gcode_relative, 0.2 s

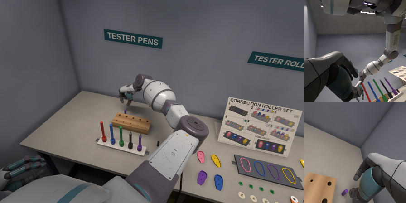R 852 21 950, 2 8 -100, 34 94 8, 13, tips 21 35 153, 23 81 155, 8 54 93. L 293 177 966, 78 -57 -26, -21 15 -96, 30, tips 22 -33 154, 30 -83 155, 6 -84 154. Base. Camera 74 -304 1598, 79 13 -60, 23 -97 8

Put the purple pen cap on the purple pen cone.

T1 G91 G1 X1.9 Y3.2 Z-25.0 A0.0 B0.0 C0.0 S12.7
T2 G91 G1 X0.0 Y0.0 Z0.0 A0.0 B0.0 C0.0 S29.8
